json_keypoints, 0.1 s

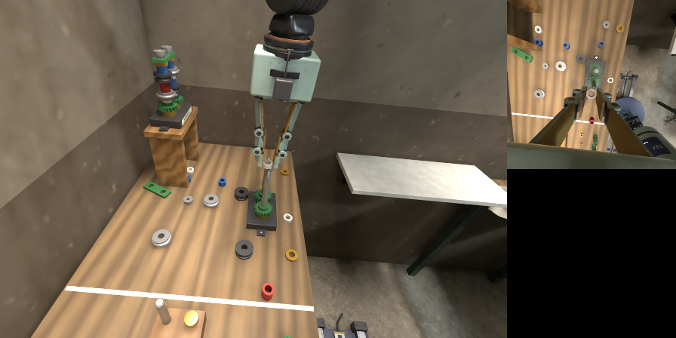R 689 200 240, 0 2 -100, -50 -86 -2, 25. Base. Camera 301 462 566, 68 -39 -62, -44 -89 8
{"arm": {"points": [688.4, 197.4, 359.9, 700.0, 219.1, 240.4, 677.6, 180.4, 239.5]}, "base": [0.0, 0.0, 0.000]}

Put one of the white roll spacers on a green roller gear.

{"arm": {"points": [687.2, 193.2, 357.2, 696.1, 208.2, 237.3, 679.3, 178.4, 237.2]}, "base": [-0.1, 0.1, 0.000]}
